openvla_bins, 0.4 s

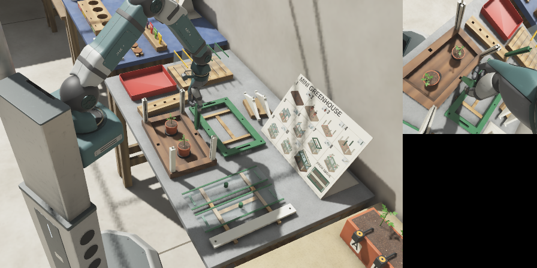R -8 -96 1666, 24 96 16, -39 -6 92, 6, tips 16 48 120, 23 67 93, 4 72 98. Base. Camera 1233, 5 -73 -68

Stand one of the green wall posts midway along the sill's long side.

127 135 131 128 128 128 0 128 128 128 128 128 128 128 128 128 128 128 128
